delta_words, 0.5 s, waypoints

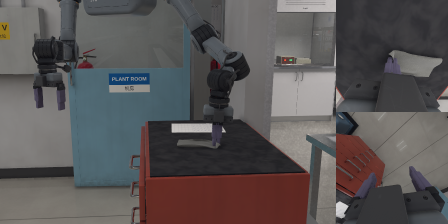R -438 232 1261, 0 100 0, -91 0 41, 94. L 161 334 1122, -4 100 0, -100 -4 7, 2. Camera 1271, 0 20 98, 100 1 0

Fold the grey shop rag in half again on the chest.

R left 1 away 1 tipaway 0 L left 11 up 25 away 2 tipright 6 close 2
